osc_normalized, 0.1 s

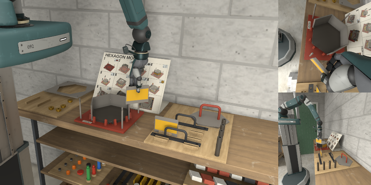R 297 431 203, 41 -44 -80, -54 59 -60, 0, tips 20 60 114, 23 73 98, 5 75 104. Base. Camera 545 -494 553, -25 90 -35, 96 27 3

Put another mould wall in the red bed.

[-0.103, 0.038, -0.006, 0.002, -0.001, 0.096, 1.00, 0.000, 0.000, 0.000, 0.000, 0.000, 0.000, 0.000, 0.000, 0.000, 0.000, 0.000, 0.000]
